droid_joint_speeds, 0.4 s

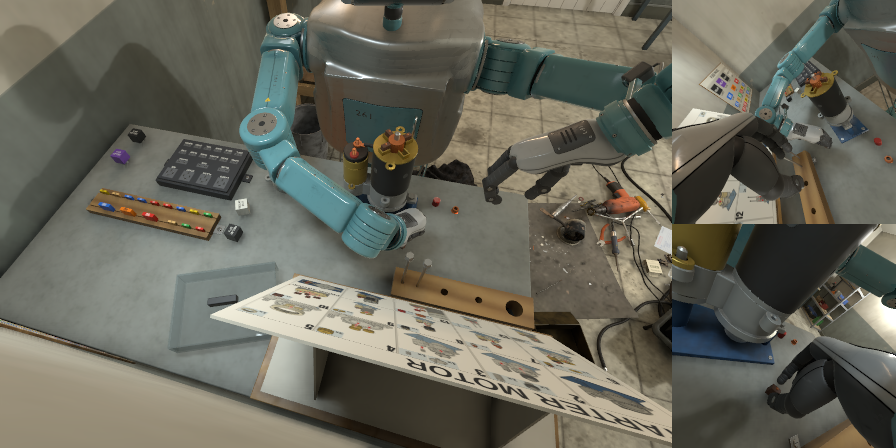R joints 103 -6 -85 56 124 -84 -80, 482 113 27, -6 4 -100, -76 64 7, 8, tips 15 30 124, 15 63 125, 7 44 74. L joints 130 59 -75 94 126 -91 -29, 496 250 262, 0 0 -100, -24 97 0, 36, tips 15 -21 124, 24 -72 125, 6 -72 125. Torso joints 133. Base. Camera 847 83 668, -49 -16 -85, -26 97 -4

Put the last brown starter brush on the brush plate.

[-0.01, 0.00, 0.00, -0.01, -0.01, 0.01, -0.01, 0.94, 0.000, -0.003, 0.002, 0.000, 0.002, 0.002, -0.003, 0.000, 0.003, 0.00, 0.00, 0.00, 0.00, 0.00, 0.00, 0.00, 0.62, 0.000, 0.000, 0.000, 0.000, 0.000, 0.000, 0.000, 0.000, 0.000, 0.000, 0.000, 0.000, 0.000]
